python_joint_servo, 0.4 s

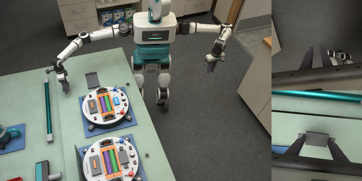R joints 65 81 -66 50 -93 88 -133, 359 -719 74, 0 0 -100, -98 -19 0, 81. L joints 112 78 -96 110 100 -103 52, 382 399 208, 0 0 -100, 32 -95 0, 25. Torso joints 363. Base. Camera 1573 -201 1440, -64 2 -77, 4 100 -1
right.servo_j([1.139, 1.407, -1.146, 0.866, -1.622, 1.528, -2.317])
right.gripper.move(0.081)
left.servo_j([1.950, 1.367, -1.674, 1.926, 1.739, -1.796, 0.904])
left.gripper.move(0.025)
torso.move(0.363)
base.move(0.000, 0.000, 0.000)

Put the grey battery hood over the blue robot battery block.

right.servo_j([1.150, 1.408, -1.140, 0.866, -1.632, 1.542, -2.317])
right.gripper.move(0.071)
